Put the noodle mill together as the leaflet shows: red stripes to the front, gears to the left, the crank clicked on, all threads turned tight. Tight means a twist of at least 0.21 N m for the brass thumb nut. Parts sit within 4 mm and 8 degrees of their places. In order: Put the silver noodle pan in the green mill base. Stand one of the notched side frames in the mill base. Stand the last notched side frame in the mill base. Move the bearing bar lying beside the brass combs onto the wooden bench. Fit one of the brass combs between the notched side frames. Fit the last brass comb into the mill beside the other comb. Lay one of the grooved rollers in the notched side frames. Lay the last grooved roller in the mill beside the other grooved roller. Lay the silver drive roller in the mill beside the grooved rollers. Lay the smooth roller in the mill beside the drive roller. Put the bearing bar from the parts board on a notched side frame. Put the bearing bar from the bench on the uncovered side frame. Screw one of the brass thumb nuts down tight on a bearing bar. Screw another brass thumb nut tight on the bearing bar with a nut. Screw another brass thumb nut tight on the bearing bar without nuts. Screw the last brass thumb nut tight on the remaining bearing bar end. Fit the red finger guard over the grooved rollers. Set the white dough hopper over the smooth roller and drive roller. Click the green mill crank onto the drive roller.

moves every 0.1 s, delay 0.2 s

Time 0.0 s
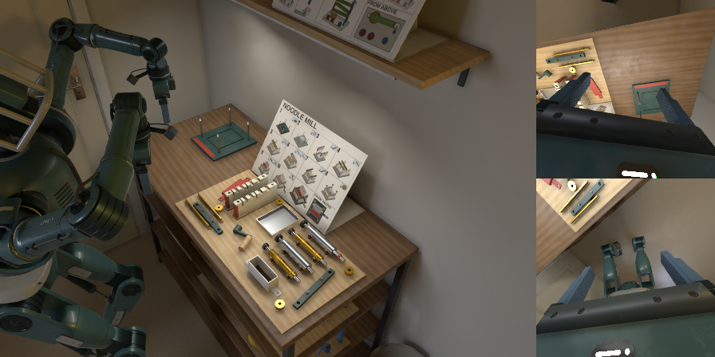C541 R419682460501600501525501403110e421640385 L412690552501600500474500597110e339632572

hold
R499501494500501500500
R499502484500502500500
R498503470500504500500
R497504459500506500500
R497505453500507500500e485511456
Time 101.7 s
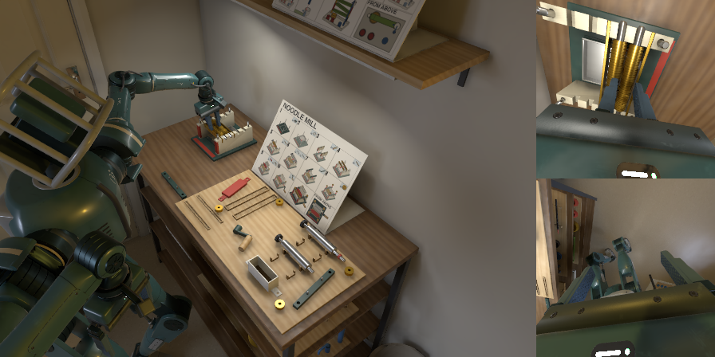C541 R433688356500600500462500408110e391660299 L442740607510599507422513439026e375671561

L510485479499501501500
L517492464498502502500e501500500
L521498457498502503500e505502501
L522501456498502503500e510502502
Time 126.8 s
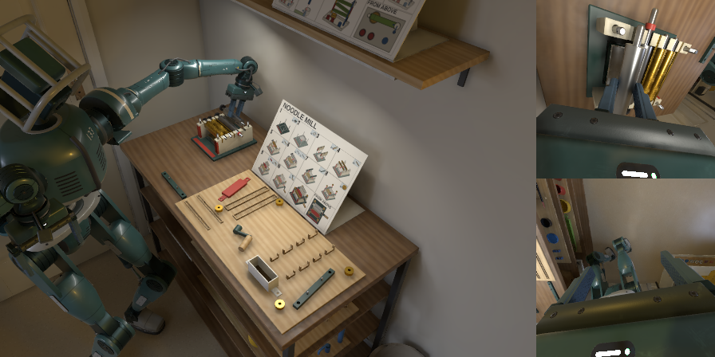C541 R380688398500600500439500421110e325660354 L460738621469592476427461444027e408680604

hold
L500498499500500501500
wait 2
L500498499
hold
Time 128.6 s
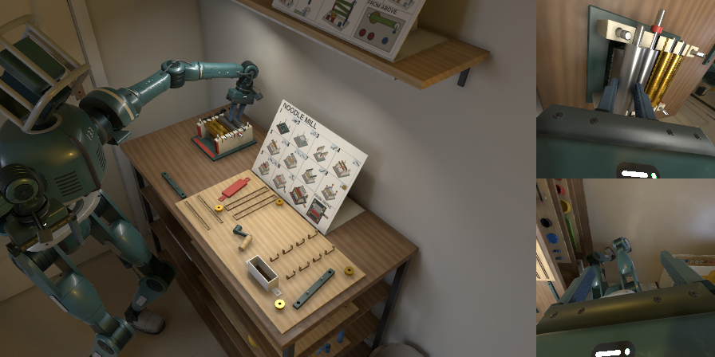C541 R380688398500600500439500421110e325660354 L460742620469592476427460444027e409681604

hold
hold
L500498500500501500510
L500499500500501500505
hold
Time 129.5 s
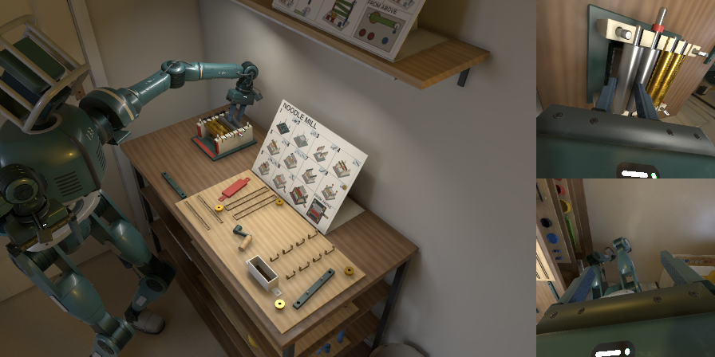C541 R380688398500600500439500421110e325660354 L460742621469592476427461444032e410681604

L503479489501504498500
L506482474503511496500
L508489462503517494500
L509499456502519493500
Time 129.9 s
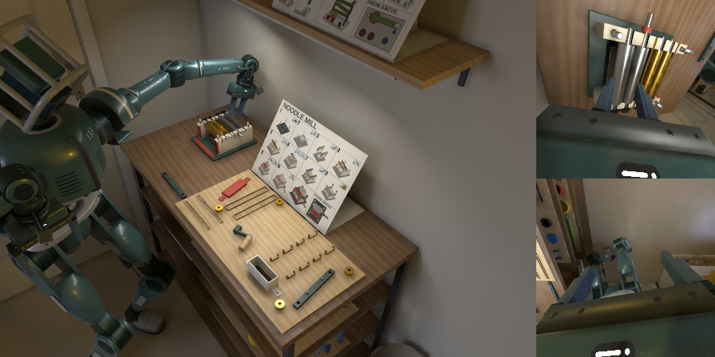C541 R380688398500600500439500421110e325660354 L462734619469592477425462446032e409680604

L510505454501520492500
L510508455501521491500
L510509454500521491500
L510509454499520492500
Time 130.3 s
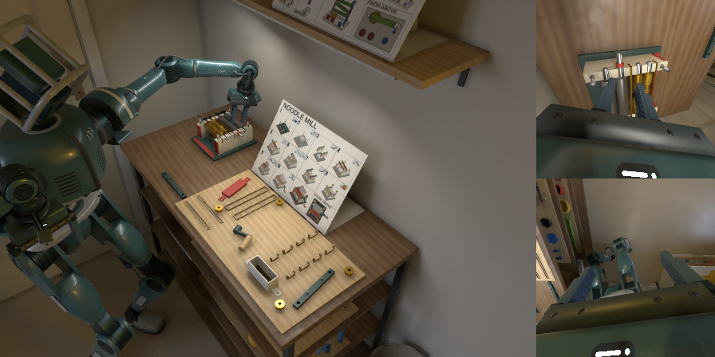C541 R380688398500600500439500421110e325660354 L466733601475596490409473468032e405678606

L511508454500519492500
L511508454500520491500
L511509454500520491500
L511509454500520492500
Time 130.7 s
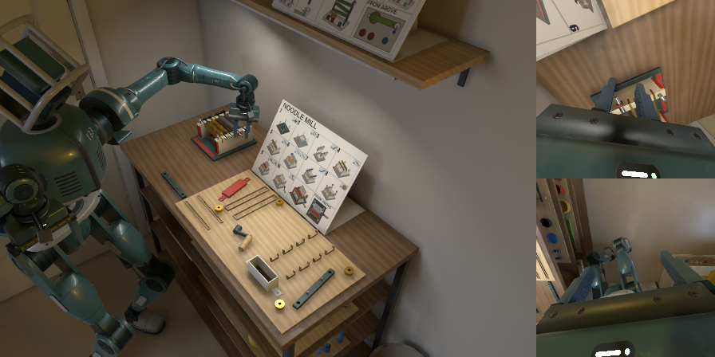C541 R380688398500600500439500421110e325660354 L471736581486599497401485498032e407679605

L509507462500516494500
L506504473500511495500
L503502485500507497500
L501501494
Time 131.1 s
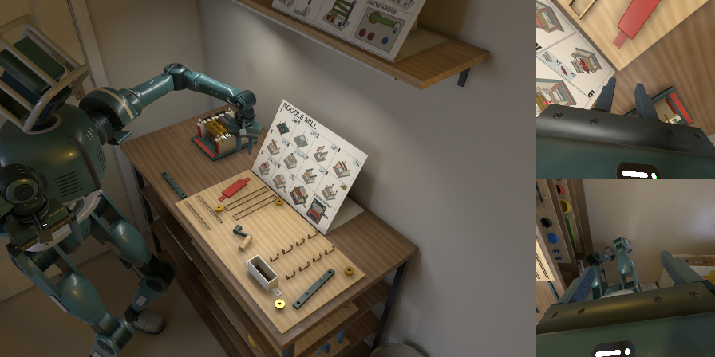C541 R380688398500600500439500421110e325660354 L476740562497600500404497527032e414683601

hold
hold
hold
hold
L500500501
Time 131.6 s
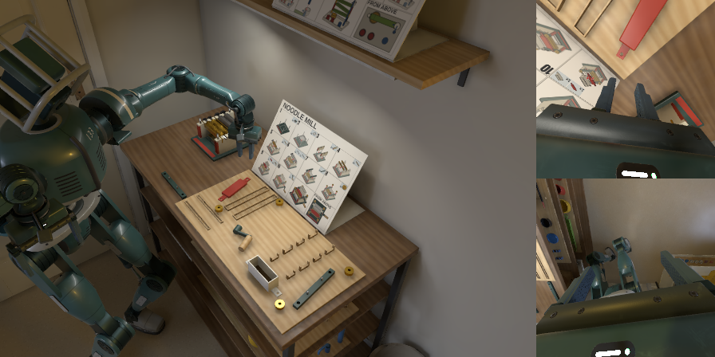C541 R380688398500600500439500421110e325660354 L477741558500600500405499532032e415684600

hold
L500501501
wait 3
B504498496
B515494487
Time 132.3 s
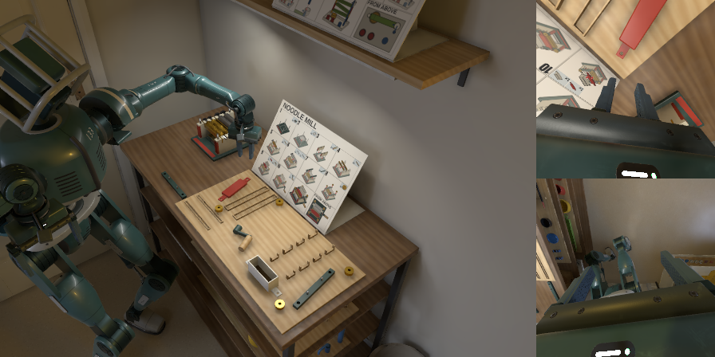C541 R380688398500600500439500421110e325660354 L477741558500600500405499532032e415684600

B528488475
L502500498500500500500 B540483465
B548479458
B551477454
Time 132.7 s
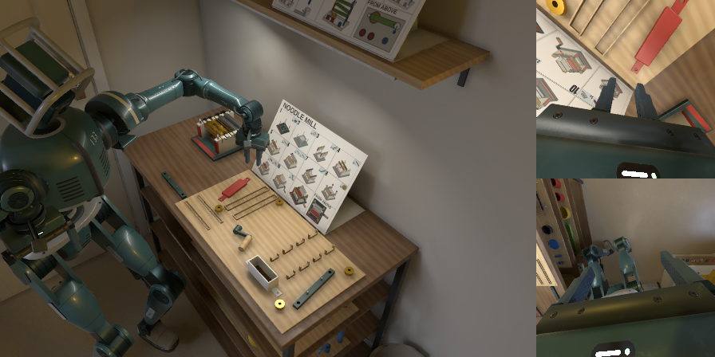C541 R382688389501600500434500425110e324660350 L487741544500600500407500537032e424684593

B551477454
B546480458
B539483465
B527488475
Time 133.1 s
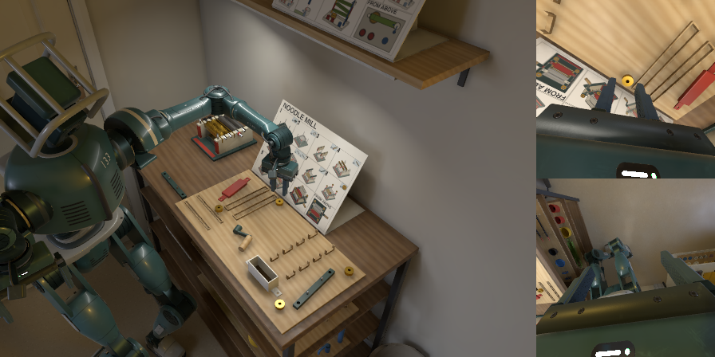C541 R384688363500600500424500435110e321660332 L512741500500600500414500551032e460684555

B513494487
hold
L499500502
hold
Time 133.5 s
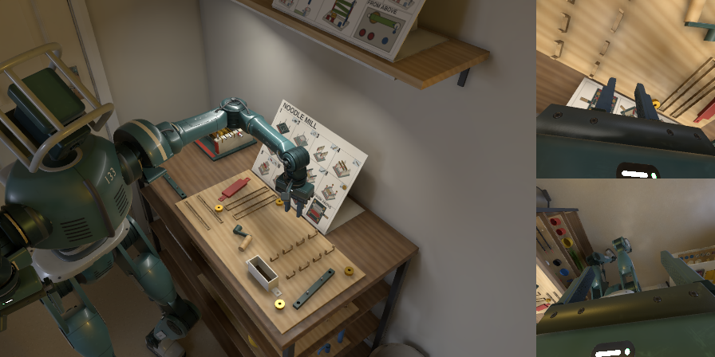C541 R384688355500600500420501439110e319660327 L518741485500600501417499555032e469684542

hold
hold
hold
L502501490500501500504
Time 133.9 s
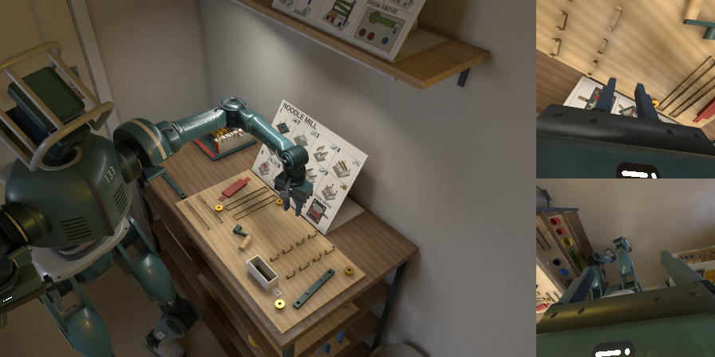C541 R384688356500600500421500439110e319660328 L518741486500600500417500555032e468684543

L505503477500502500500
L508505465500502500500
L510506456500503500500
L511507452500504500500
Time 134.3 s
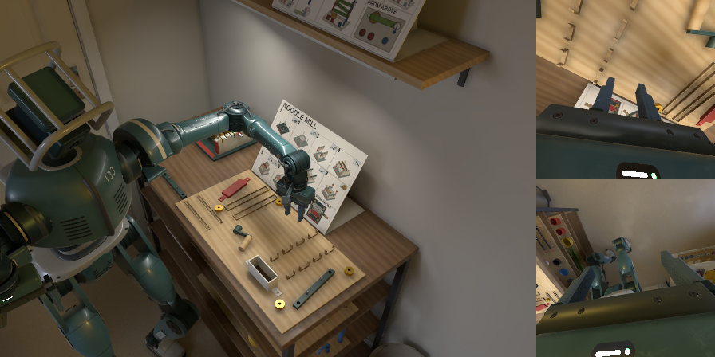C541 R384688356500600500421500439110e319660327 L519742480500600500418500557036e471686540

L511507451500504500500
L511507452500504499500
L511507452500504499500
L511506452500503499500
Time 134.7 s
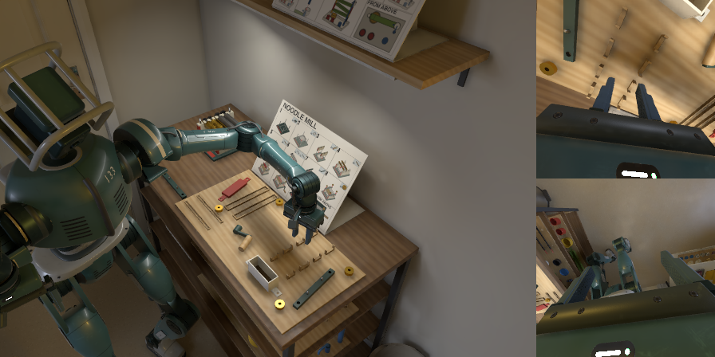C541 R384688356500600500421500439110e319660327 L525745456500600500421499562036e483695518

L511507452500503500500
L511509452499504500500
L510511456499504499500
L506514472
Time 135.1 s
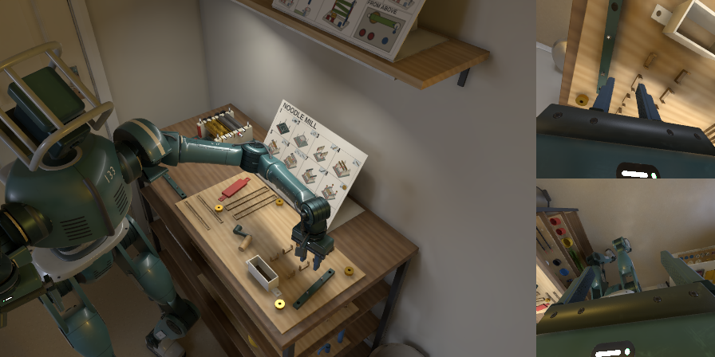C541 R384688356500600500421500439110e319660327 L530748437499600500424499565036e487698502

L503515489
L501511499
hold
L500500500
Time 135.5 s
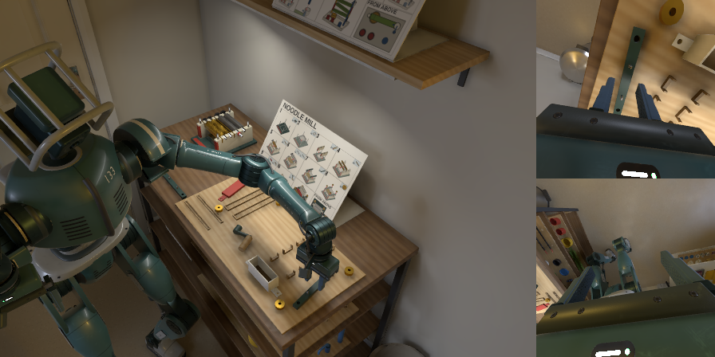C541 R384688356500600500421500439110e319660327 L532754427500600500426500567036e488700488

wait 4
L500500501
hold
hold
hold
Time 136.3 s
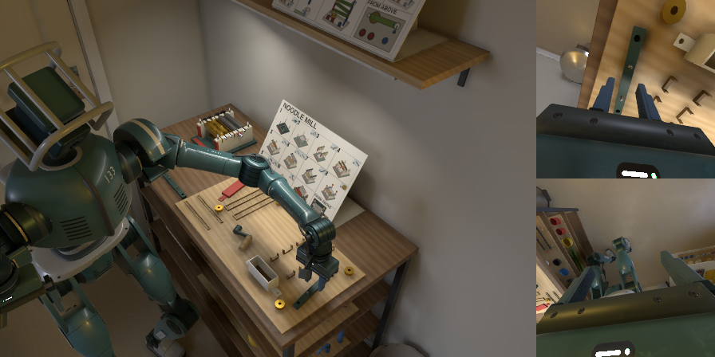C541 R384688356500600500421500439110e319660327 L532754427500600500426500567036e488700488

L500504500
L500509500501501500500
L500512500
L500512499
L499509500
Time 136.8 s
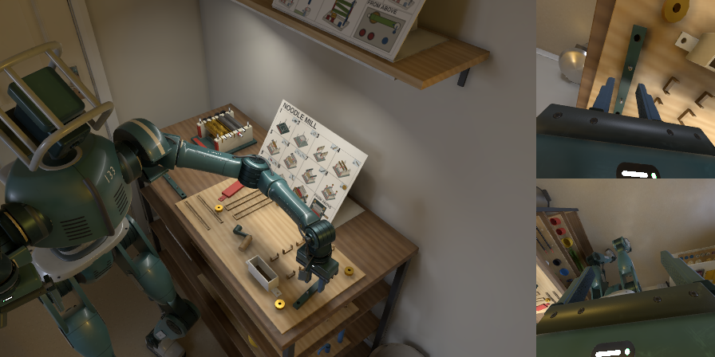C541 R384688356500600500421500439110e319660327 L532757427500600501427500568036e487701488

L499505500
hold
hold
hold
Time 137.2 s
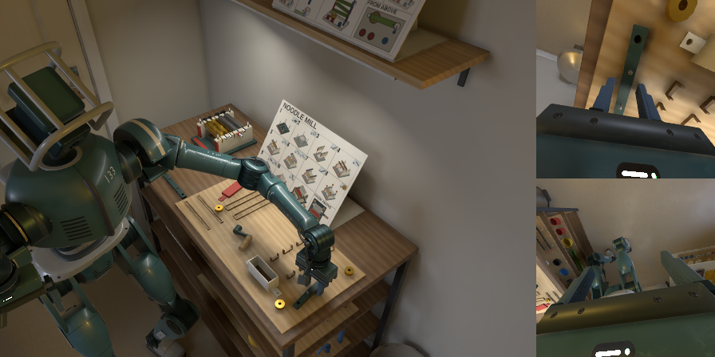C541 R384688356500600500421500439110e319660327 L532760427500600501427500568036e487702487

L500500500500500500464
hold
hold
hold
hold
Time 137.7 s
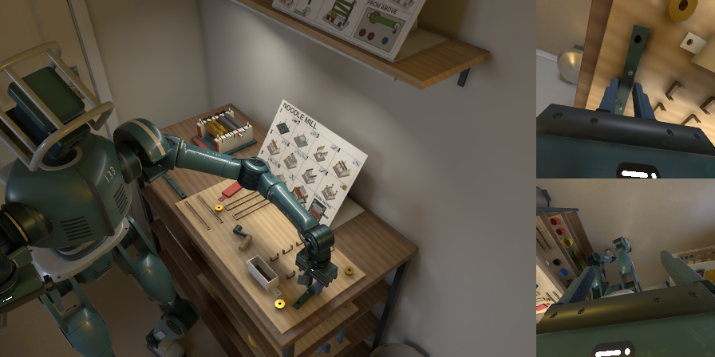C541 R384688356500600500421500439110e319660327 L532760427500600501427500568020e487702487

hold
L500498500
L500496500
L501489500
L500481500
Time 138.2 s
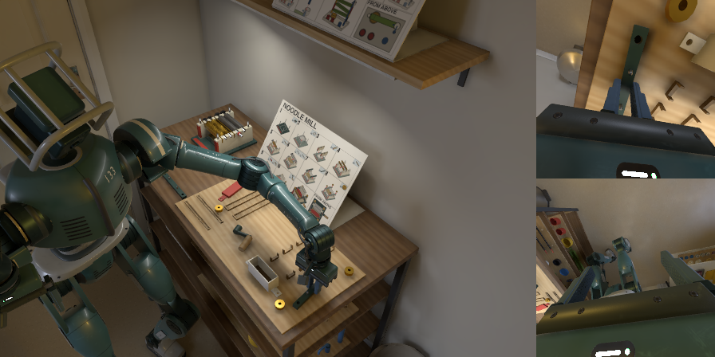C541 R384688356500600500421500439110e319660327 L532760427500600501427499568017e487702487

L494473496500505500500
L485465490500514500500
L478461485500522500500
L474462483500526501500
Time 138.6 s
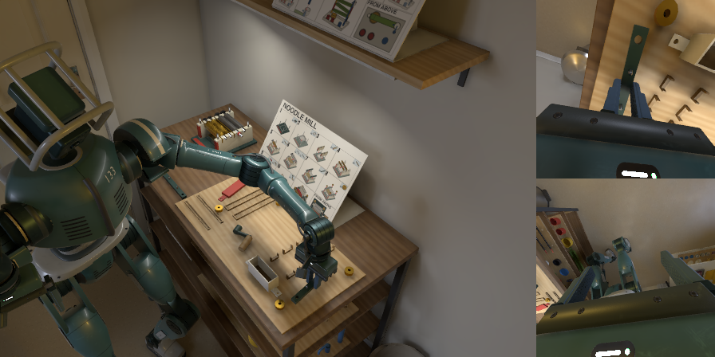C541 R384688356500600500421500439110e319660327 L529748425500600501434500575017e488698488

L476470484500524501500
L483479488500517500500
L490487493500510500500
hold
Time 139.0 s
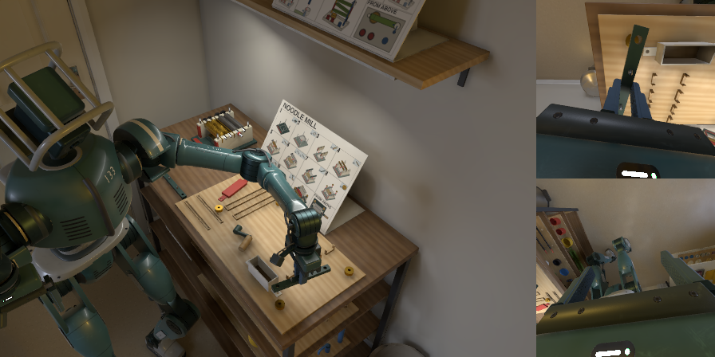C541 R384688356500600500421500439110e319660327 L520736419500600500460500592017e489694487

hold
hold
B498501503
B495502510
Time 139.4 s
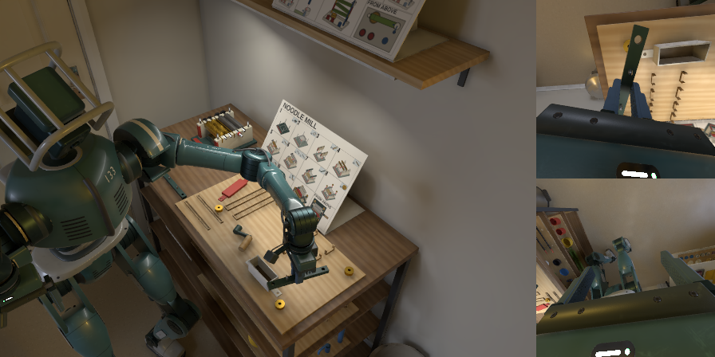C541 R384688356500600500421500439110e319660327 L518734418500600501466499594017e489692486

B491504521
B486506533
B481508543
B477510552
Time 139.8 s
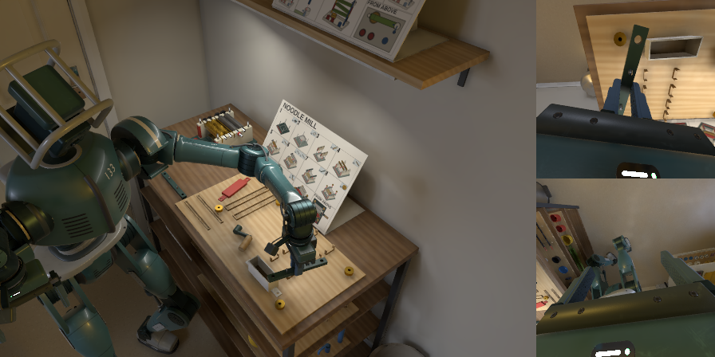C541 R387688359500600500423500436110e322660328 L518734427500600501461499592017e487693491

B474511560
B472511567
B470512571
B467513575
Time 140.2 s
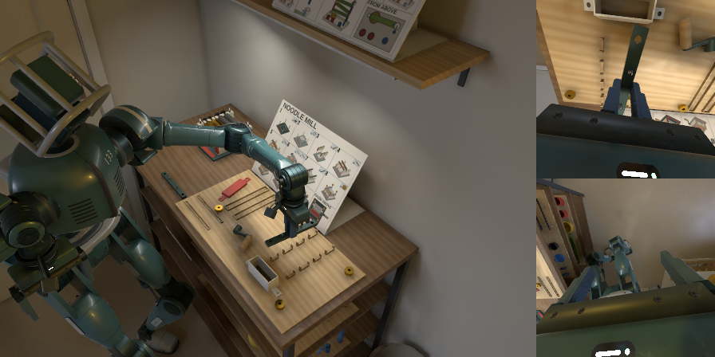C541 R396688374500600500435500424110e336660331 L514734463500600500446499584017e474693519

B467513576
B467512577
B468512575
B469512572
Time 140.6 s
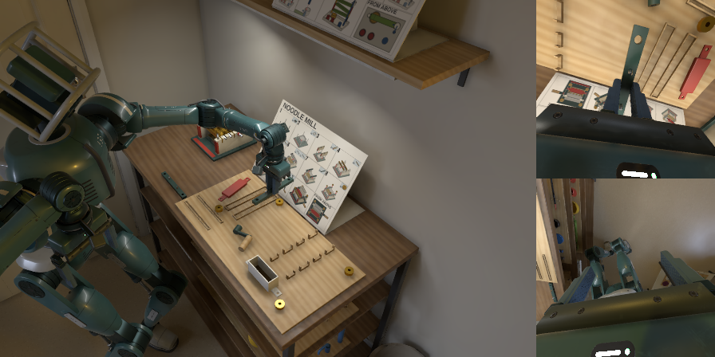C541 R406688398500600500457500410110e361660343 L496734515500600500426500568017e439693562

B471512567
B474511560
B478509552
B481508544
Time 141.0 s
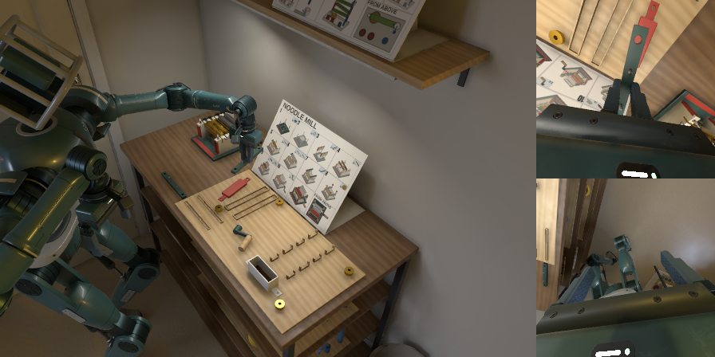C541 R408688419500600500477500403110e376660355 L473734552500600500414500551017e408693586

B486506533
B491504522
B496502511
hold
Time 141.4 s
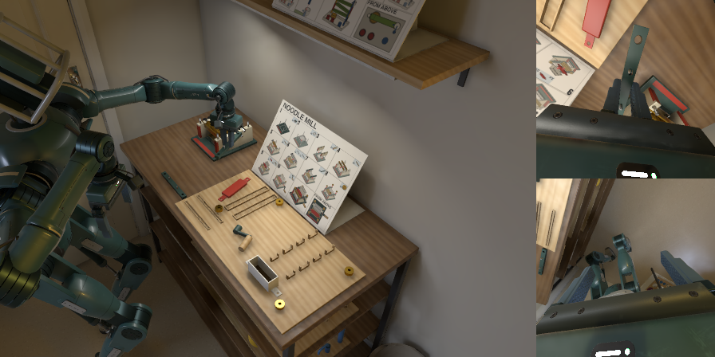C541 R408688429500600500487500401110e382660362 L459734568500600500409500542017e392693594

hold
hold
hold
L500499501500501500500
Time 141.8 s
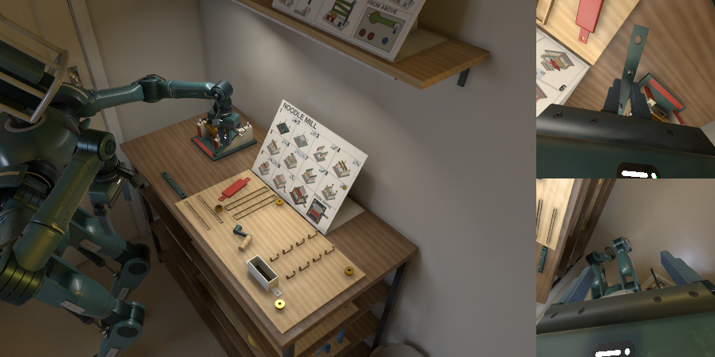C541 R408688430500600500488500401110e383660363 L458734569499600500409499541017e389693596

L501498508500504500500
L502497517500508500500
L504495528500512500500
L505494536500516500500
